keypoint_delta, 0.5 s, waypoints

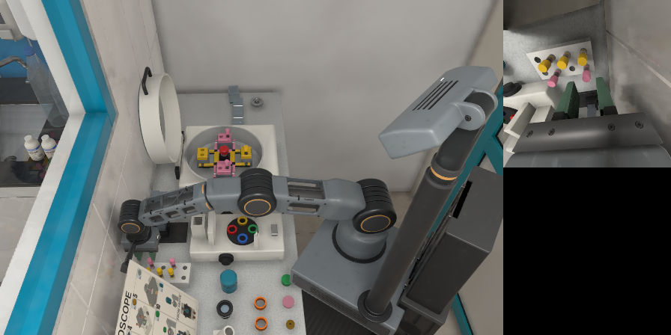R -318 1103 642, 0 100 0, -100 0 1, 30. Base. Camera 1228, 0 75 67, 100 0 0

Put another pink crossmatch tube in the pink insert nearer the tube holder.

R502548500500500499500500500 B500500500
